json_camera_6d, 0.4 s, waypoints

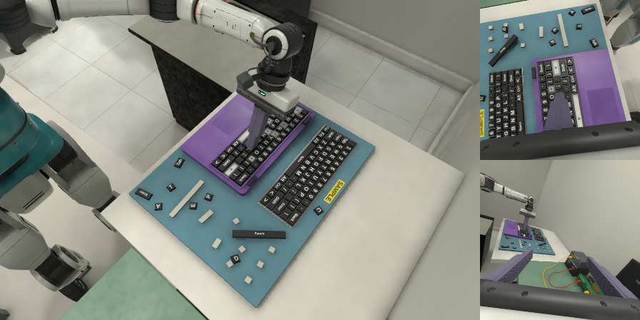R -416 255 372, 94 -18 30, 35 61 -71, 128. L 31 -42 791, -20 71 68, -77 -54 35, 0. Base. Camera 1559, -2 -51 -86
{"right": {"position": [-0.416, 0.255, 0.372], "rotation": [0.057, -0.771, -0.635, 0.346, 0.612, -0.712], "gripper": 0.128}, "left": {"position": [0.031, -0.042, 0.791], "rotation": [-0.612, 0.448, -0.652, -0.766, -0.542, 0.345], "gripper": 0.000}, "base": [0.000, 0.000, 0.000]}

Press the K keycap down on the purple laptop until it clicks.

{"right": {"position": [-0.414, 0.255, 0.372], "rotation": [0.058, -0.770, -0.635, 0.346, 0.612, -0.711], "gripper": 0.128}, "left": {"position": [0.029, -0.045, 0.782], "rotation": [-0.626, 0.431, -0.650, -0.749, -0.564, 0.348], "gripper": 0.023}, "base": [0.000, 0.000, 0.000]}
